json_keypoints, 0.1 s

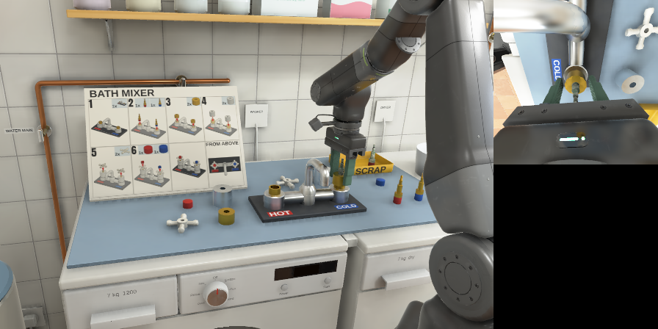R 421 -323 86, 0 0 -100, 84 -54 0, 50. Base. Camera 71 589 471, 54 -76 -36, -81 -59 3
{"arm": {"points": [421.7, -322.7, 205.8, 391.9, -304.0, 85.8, 451.0, -341.6, 85.7]}, "base": [0.0, 0.0, 0.000]}

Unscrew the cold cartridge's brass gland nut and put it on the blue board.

{"arm": {"points": [422.2, -322.1, 205.9, 409.2, -314.2, 85.9, 434.6, -330.3, 85.9]}, "base": [-0.1, 0.2, 0.000]}
